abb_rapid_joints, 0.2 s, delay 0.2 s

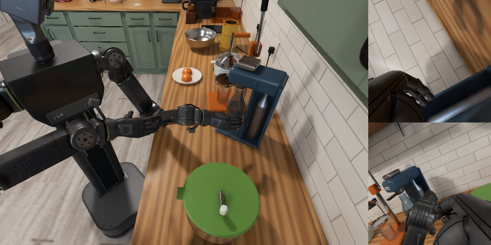R joints 92 29 -90 116 -103 19 -89, 392 151 304, -48 78 -41, 85 53 0, 81, tips 13 -10 103, 18 89 104, 3 90 105, -11 90 102, -24 88 86. L joints 19 14 5 110 -41 -70 -37, 537 456 185, 0 96 -29, -100 -1 -5, 47, tips 12 -9 104, 18 -69 106, 3 -69 105, -10 -69 103, -23 -70 92. Torso joints 811. Camera 840 -68 764, -52 46 -72, 67 75 -1
T_ROB_R: MoveAbsJ [91.7,28.5,-90.1,116.2,-103.3,19.4,-89.4], vmax, fine, tool0;
T_ROB_R: g_MoveTo 80.6;
T_ROB_R: Set_thumb [12.6,-10.4,103.3];
T_ROB_R: Set_index [17.7,89.1,104.2];
T_ROB_R: Set_middle [3.3,89.7,105.3];
T_ROB_R: Set_ring [-10.5,89.9,102.2];
T_ROB_R: Set_little [-23.6,87.9,85.7];
T_ROB_L: MoveAbsJ [18.6,13.5,4.7,110.2,-40.7,-70.4,-36.7], vmax, fine, tool0;
T_ROB_L: g_MoveTo 46.6;
T_ROB_L: Set_thumb [12.4,-9.5,104.2];
T_ROB_L: Set_index [17.6,-68.7,105.7];
T_ROB_L: Set_middle [3.4,-68.6,105.4];
T_ROB_L: Set_ring [-10.1,-68.6,102.6];
T_ROB_L: Set_little [-23.4,-70.5,92.0];
Set_torso [811.4];

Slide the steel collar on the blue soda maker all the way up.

T_ROB_R: MoveAbsJ [91.7,28.9,-90.2,116.4,-102.9,19.3,-89.8], vmax, fine, tool0;
T_ROB_R: Set_thumb [12.5,-10.3,103.3];
T_ROB_R: Set_index [18.2,88.8,104.4];
T_ROB_R: Set_middle [3.3,89.6,105.3];
T_ROB_L: MoveAbsJ [18.6,13.5,4.6,110.1,-40.9,-70.5,-36.7], vmax, fine, tool0;
T_ROB_L: g_MoveTo 46.5;
T_ROB_L: Set_thumb [12.5,-9.6,104.2];
T_ROB_L: Set_index [17.7,-68.2,104.9];
T_ROB_L: Set_middle [3.5,-68.3,105.3];
T_ROB_L: Set_ring [-10.1,-68.8,102.6];
T_ROB_L: Set_little [-23.4,-70.4,92.1];
